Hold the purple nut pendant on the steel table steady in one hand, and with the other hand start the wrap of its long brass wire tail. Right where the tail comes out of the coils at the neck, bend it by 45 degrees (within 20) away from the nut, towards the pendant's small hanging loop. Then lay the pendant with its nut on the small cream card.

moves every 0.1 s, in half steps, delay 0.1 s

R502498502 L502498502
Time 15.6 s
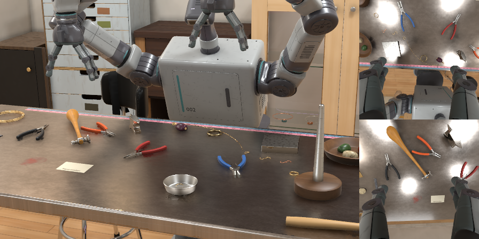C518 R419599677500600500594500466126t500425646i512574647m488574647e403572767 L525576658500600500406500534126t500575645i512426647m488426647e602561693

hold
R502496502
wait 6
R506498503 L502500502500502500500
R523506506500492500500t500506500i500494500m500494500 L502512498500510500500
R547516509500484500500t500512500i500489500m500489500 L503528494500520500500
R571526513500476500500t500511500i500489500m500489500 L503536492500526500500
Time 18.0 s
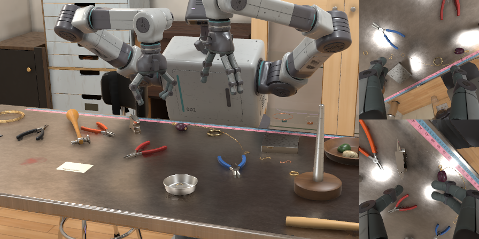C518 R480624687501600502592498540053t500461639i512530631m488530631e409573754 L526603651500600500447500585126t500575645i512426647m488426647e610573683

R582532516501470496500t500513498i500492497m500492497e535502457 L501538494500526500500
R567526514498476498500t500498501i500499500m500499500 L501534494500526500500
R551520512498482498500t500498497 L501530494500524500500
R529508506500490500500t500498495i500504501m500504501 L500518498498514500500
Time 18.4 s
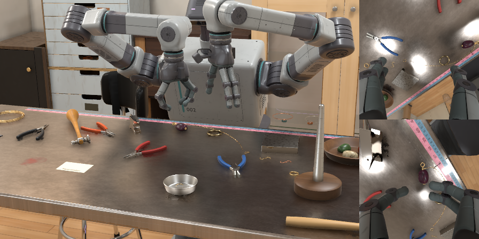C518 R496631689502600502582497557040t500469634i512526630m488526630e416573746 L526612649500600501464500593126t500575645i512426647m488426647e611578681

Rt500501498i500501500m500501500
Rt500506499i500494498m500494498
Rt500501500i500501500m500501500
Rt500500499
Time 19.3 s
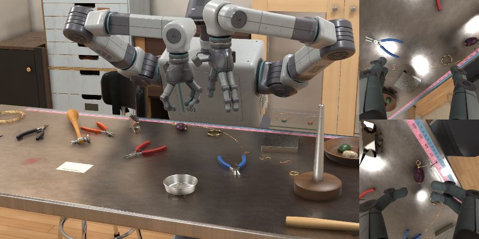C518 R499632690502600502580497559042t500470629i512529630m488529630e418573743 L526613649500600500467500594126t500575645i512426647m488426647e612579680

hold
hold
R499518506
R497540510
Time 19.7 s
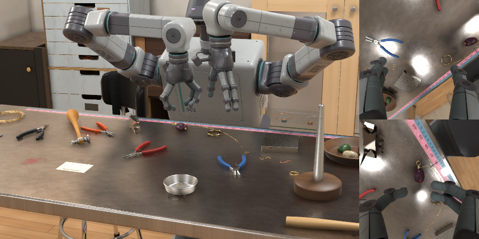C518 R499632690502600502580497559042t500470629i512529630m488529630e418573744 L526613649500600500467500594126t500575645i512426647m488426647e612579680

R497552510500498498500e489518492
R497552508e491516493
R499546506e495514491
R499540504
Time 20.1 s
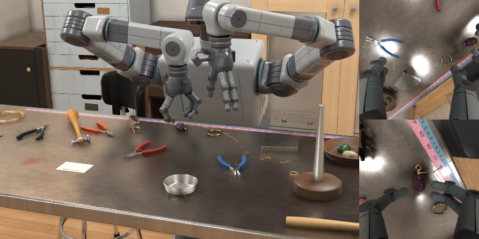C518 R498643691503600503580496560042t500470629i512529630m488529630e416576743 L526613649500600500467500594126t500575645i512426647m488426647e612579680

R499532504
R500522502
R499510504
R499502504
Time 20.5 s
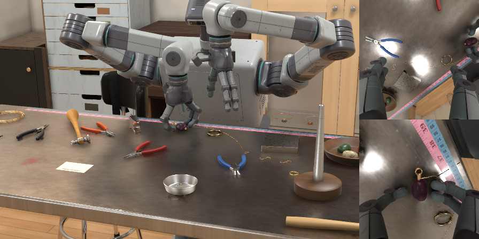C518 R498650691503600503580496560042t500470629i512529630m488529630e416578741 L526613649500600500467500594126t500575645i512426647m488426647e612579680

hold
hold
Rt500506500i500495500m500495500
hold
Ri500495500m500495500
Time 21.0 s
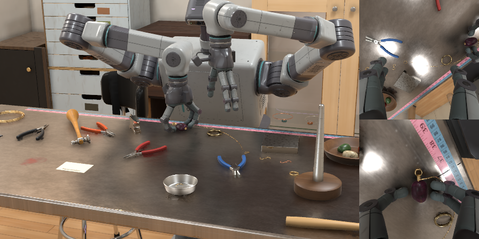C518 R498650691503600502580496560037t500473629i512527630m488527630e415579741 L526613649500600500467500594126t500575645i512426647m488426647e612579680

Ri500495500m500495500
Rt500501500i500495500m500495500
Rt500502500i500495500m500495500
Rt500498500i500495500m500501500
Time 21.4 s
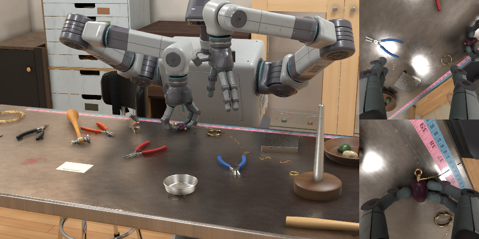C518 R498650691503600502580496560028t500476630i512521630m488522631e415579741 L526613649500600500467500594126t500575645i512426647m488426647e612579680

Ri500495500m500501500
Rt500503498i500498499m500496499
Rt500509496i500496497m500492497
Rt500508497i500498498m500494498
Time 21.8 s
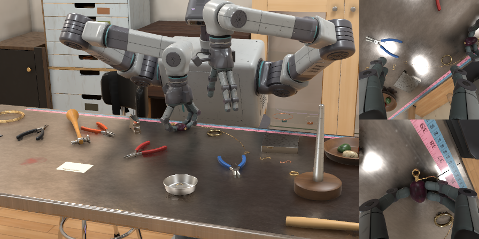C518 R498650691503600502580496560027t500476629i512518631m488521631e415579741 L526613649500600500467500594126t500575645i512426647m488426647e612579680

Ri500497498m500495498
Rt500507498i500495498m500494498
R500498502t500508497i500494497m500493497
Ri500493497m500492497
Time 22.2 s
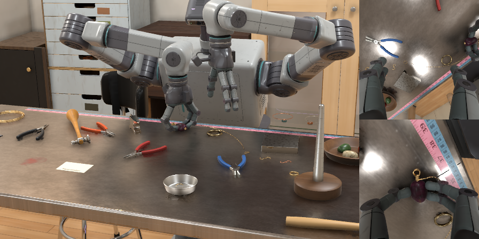C518 R498650691503600502580496560025t500478629i512518630m488520630e415578741 L526613649500600500467500594126t500575645i512426647m488426647e612579680

Rt500509497
Ri500492497
R500492502m500492497 L494498501e490496499
R500478502t500510496i500491496m500491496 L486500502e482494497
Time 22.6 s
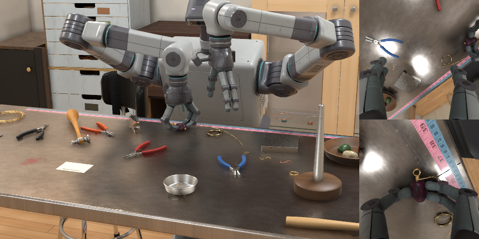C518 R498650691503600502580496560024t500478629i512518630m488520630e415578741 L526613649500600500467500594126t500575645i512426647m488426647e612579680

R500458502t500511495m500490496 L477502503
R499440504498502500500t500512495i500490496m500489496 L475504502
R496434499498512500500e506480513 L476504500
R492442497500524500500i500490495e508478513 L476502500
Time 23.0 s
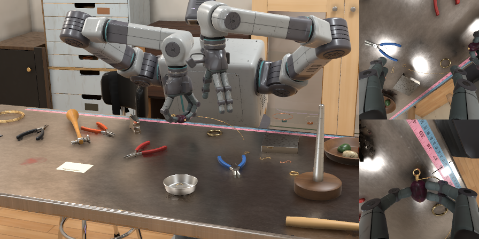C518 R498641691503600502581497559024t500478629i512518631m488519631e416577743 L522614649500600500467500594126t500575645i512426647m488426647e609578680

R489450490500532500500e508480513 L474504500
R484460485500534500500e501494506 L474504500
R477466480500534500500e495512493 L476504498
R471470476500534500500e491516493 L480502499
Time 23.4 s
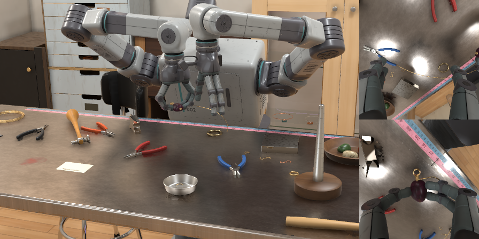C518 R495631688503600501592496540024t500478630i512518631m488519631e417572746 L517615648500600500467500594126t500575645i512426647m488426647e604577679

R468476473500534500500 L482502501500502500500
R466480471500532500500 L484500502
R473484476500526500500 L488498502
hold
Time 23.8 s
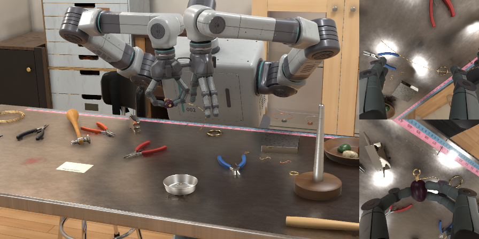C518 R489627682504600501599496517024t500478630i512518631m488519631e415574746 L513616648500600500468500595126t500575645i512426647m488426647e600577678

L499498504
hold
hold
R500498502
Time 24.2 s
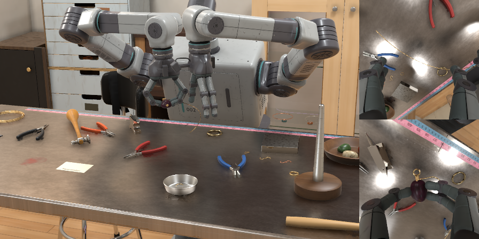C518 R488627681504600501599496514024t500478630i512518631m488519631e415574746 L512616648500600500468500595126t500575645i512426647m488426647e600577678

L499502504
L500520514500496500500
L500538524500494500500
L500544526
L501536522500498500500e507510495
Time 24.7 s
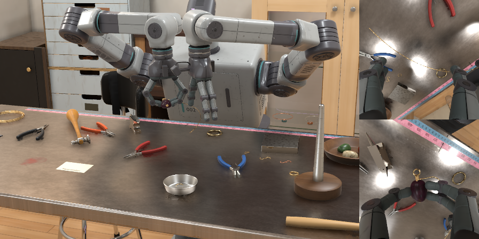C518 R488627681504600500599496514024t500478630i512518631m488519631e415574746 L512621650500600500466500594126t500575645i512426647m488426647e601579677

L504524517e507506497
L510508512500498500500e508504499
L516500515500492500500e514502502
L521498521500484500500
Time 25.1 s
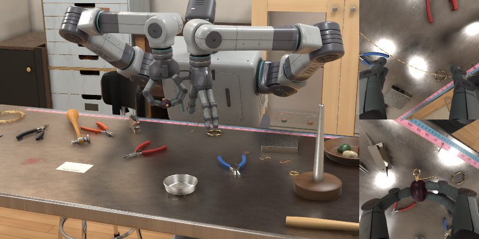C518 R488627681504600500599496514024t500478630i512518631m488519631e415574746 L513626653500600500465500594126t500575645i512426647m488426647e604580677

L524496528500476500500
L527496534500472500500
L527496536500470500500
L525496538500470500500
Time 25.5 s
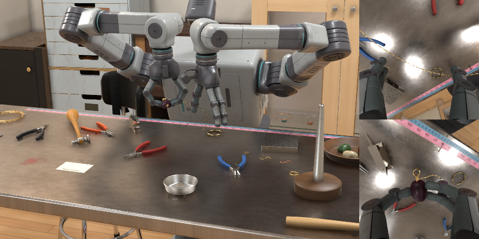C518 R488627681504600500599496514024t500478630i512518631m488519631e415574746 L518627658500600500450500587126t500575646i512426647m488426647e609579679

L523496538500470500500
L518496539500470500500e518492513
L516496539500470500500
L516496541502470500500e516504504
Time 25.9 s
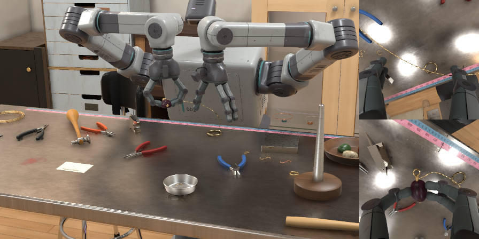C518 R488627681504600501599496514024t500478630i512518631m488519631e415574746 L523626666500600500432500574126t500575646i512426647m488426647e615578682

L514498543502472500500e513514496
L512498542500470500500e510510498
L510496542500470500500
L508496544500470500500e504504501
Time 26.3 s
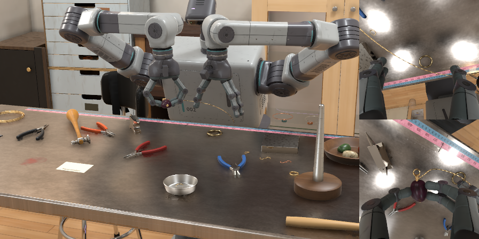C518 R488627681504600500599496514024t500478630i512518631m488519631e415574746 L526626674500600500418500557126t500575646i512426647m488426647e619579683

L504498543500472500500e499510494
L502498541500472498500t500501500
L501496536500476500500
L501498535500480500500
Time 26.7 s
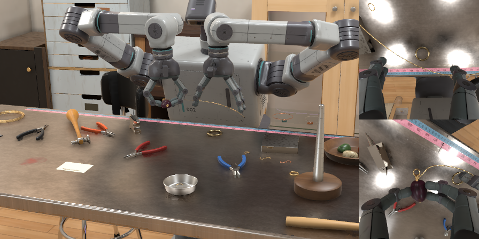C518 R488627681504600501599496514024t500478630i512518631m488519631e415574746 L527626682500600500408500538126t500575646i512426647m488426647e620579683

L500498526500482500500
L499498520502486500500e493506493
L498498512502492500500e493508491
L499498506e495506493
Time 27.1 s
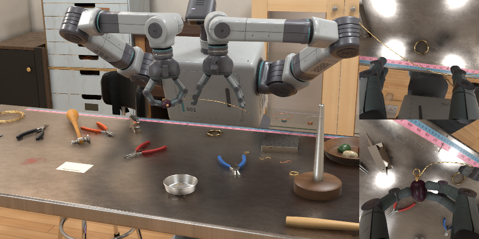C518 R488627681504600500599496514024t500478630i512518631m488519631e415574746 L527626687500600500403500526126t500576646i512426647m488426647e620578684

Lt500500499
hold
L500494502t500500499
L503484496
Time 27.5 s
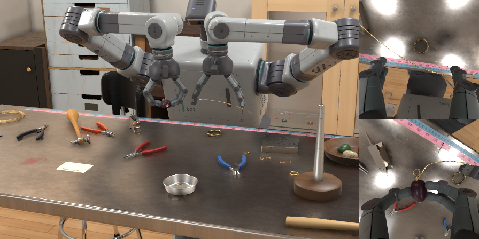C518 R488627681504600500599496514024t500478630i512518631m488519631e415574746 L527626688500600500403500524126t500575645i512426647m488426647e620579684

L508468489
L518444487
R498496500500502500500i500489494 L530426490t500500501
R486496488498504500500 L543422498
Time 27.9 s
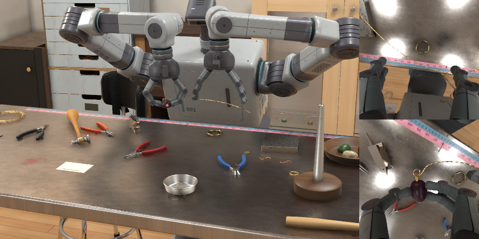C518 R488627681504600500599496514024t500478630i512518631m488519631e415574746 L528620686500600500403500524126t500575645i512426647m488426647e621579685

R470498473498508500500 L554426504e531494523
R450500454498514500500 L558444507
R436500440496518499500e493514493 L556460506
R427500431494518499500e495516491 L545478507e524524500
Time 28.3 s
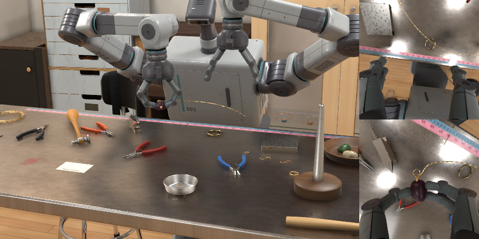C518 R482627675504600499600496508024t500478630i512518631m488519631e413575746 L539606686499600500403499524126t500575646i512426647m488426647e628578689

R424498426494520497500e498518486 L534486505e515526492
R422500424496522497500e501520482 L518494503
R422500426496520499500e506520477
R424498428494520499500e510518473
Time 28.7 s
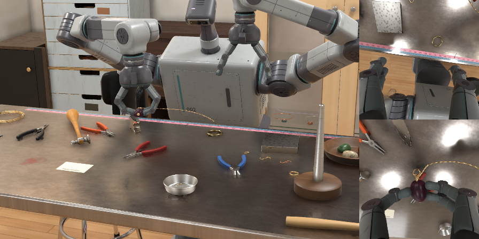C518 R466628660505600496600494494024t500478630i512518631m488519631e412579744 L546603686499600500403499524126t500575646i512426647m488426647e633582690

R422498426494522499500e515518470
R422500426494522499500e517522466
R424504426494520499500e522524461
R424514428494520499500e525530455
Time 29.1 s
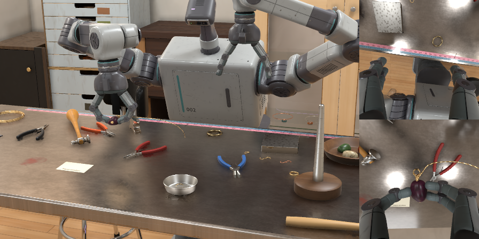C518 R450628643505600492598493479024t500478630i512518631m488519631e415582739 L546603686500600500403500524126t500575646i512426647m488426647e633582690

R426518428494520499500e531532452
R433522435494516499500e533534452 L499498504
R443522445496512499500
R456518459
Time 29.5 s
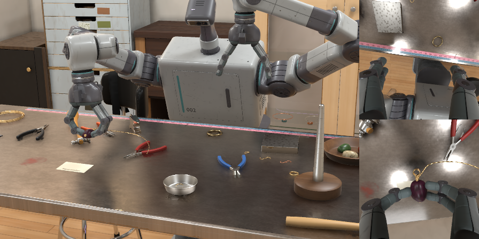C518 R435632628505599489594491466024t500478630i512518631m488519631e420588730 L546603686500600500403500524126t500575646i512426647m488426647e633582690

R468516471
R480506485498500502500
R492500497
hold
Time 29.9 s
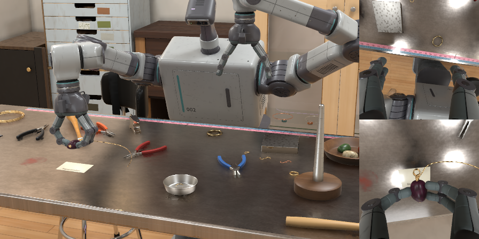C518 R428636620505599488593491464024t500478630i512518631m488519631e426593724 L546603686500600500403500524126t500575646i512426647m488426647e633582690

hold
hold
hold
R501498504
R503498507
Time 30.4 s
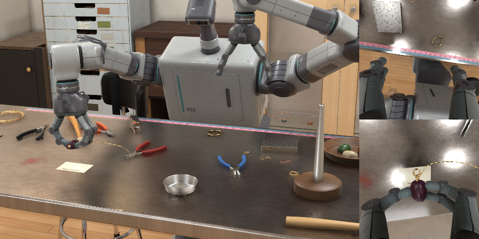C518 R428636620505599487593491464024t500478630i512518631m488519631e426593724 L546603686500600500403500524126t500575646i512426647m488426647e633582690

hold
hold
hold
R499516504504500501500
R499534504508500501500
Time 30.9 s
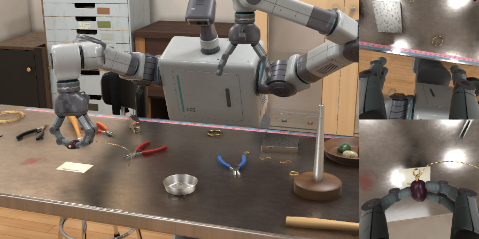C518 R428636621505599487593491464024t500478630i512518631m488519631e425592725 L546603686500600500403500524126t500575646i512426647m488426647e633582690

R499542504508500503500
R499534504506500503500
R501528506504500501500e516512484
R501522506502500500500e512512488
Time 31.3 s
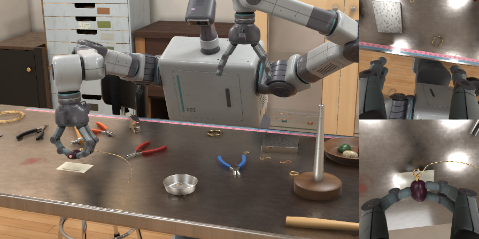C518 R428643621503600492593494463024t500478630i512518631m488519631e426596722 L546603686500600501403500524126t500575646i512426647m488426647e633582690

R499514504
R499514504
R499508504
hold
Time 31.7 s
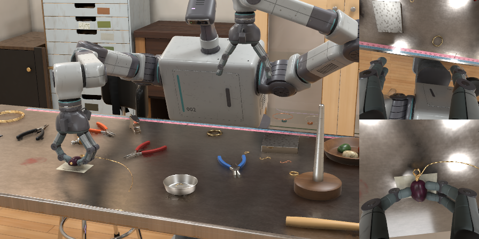C518 R428648621503600493593495463024t500478630i512518631m488519631e426597722 L546603686500600500403500524126t500575646i512426647m488426647e633582690

hold
hold
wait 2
R499496506
hold
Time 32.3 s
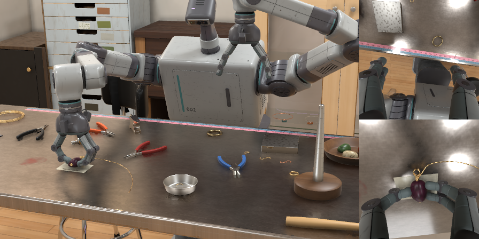C518 R428648621503600493593495463024t500478630i512518631m488519631e426597722 L546603686500600500403500524126t500575646i512426647m488426647e633582690

hold
hold
Rt500506498i500494497m500494498
Rt500499500i500499500m500499500
Ri500501500m500501500
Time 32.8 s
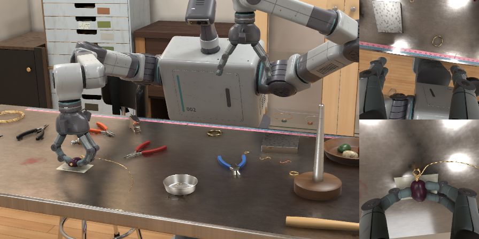C518 R428648621503600493593495463024t500478630i512518631m488519631e425597722 L546603686500600500403500524126t500575646i512426647m488426647e633582690

Rt500499500i500502500m500502500
Rt500498500i500503500m500503500
Rt500497500i500505500m500504500
Rt500492500i500509500m500508500
